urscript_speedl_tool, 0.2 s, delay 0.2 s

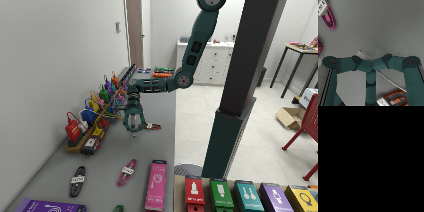R -115 545 628, 3 87 -49, -6 49 87, 1, tips 0 -6 135, 8 5 137, -9 5 137. Base. Camera 580, 1 53 85, 100 -1 0

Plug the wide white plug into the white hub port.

speedl(in_tool([0.114, -0.103, -0.073, -0.64, 0.32, -1.13]), a=5)
rq_move(255)
set_thumb([0.000, 0.002, -0.005])
set_index([-0.005, -0.005, 0.000])
set_middle([0.000, 0.000, 0.000])
set_base([0.000, 0.000, 0.00])
